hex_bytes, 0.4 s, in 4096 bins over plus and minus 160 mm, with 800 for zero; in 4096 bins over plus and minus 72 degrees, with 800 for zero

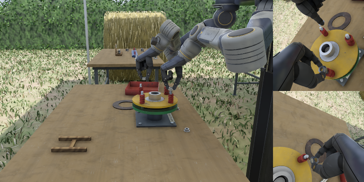R 35 240 1062, 1 100 0, -88 1 47, 4, tips 16 33 124, 16 60 125, 6 45 62, -10 43 56, -22 41 51. L 139 254 934, 0 100 0, 90 0 -43, 4, tips 16 -33 124, 17 -59 125, 7 -45 63, -10 -43 56, -22 -42 51. Base. Camera 424, 0 28 96, 100 1 0

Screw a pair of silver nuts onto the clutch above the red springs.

8AD8638897FF7F2839FFF8008008008008008008008008008008008008008008008007FE801800800800FFF800800800800800800800800800800800800800800800800800800
